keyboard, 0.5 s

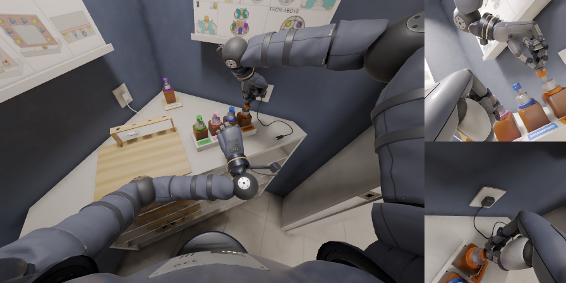R 147 356 499, 0 100 0, 87 0 49, 0, tips 15 40 124, 24 51 126, 6 51 126, -10 41 66, -21 39 60. L 64 397 373, -11 51 85, 18 85 -49, 0, tips 21 -44 80, 18 -46 124, 6 -44 74, -10 -41 66, -22 -39 60. Camera 1395, 0 78 62, 100 0 0

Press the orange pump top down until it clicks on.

R> f9 thumb 1 7 -3 index -1 -3 -1 middle 0 -4 -1 ring 0 0 -4 little 1 0 -4
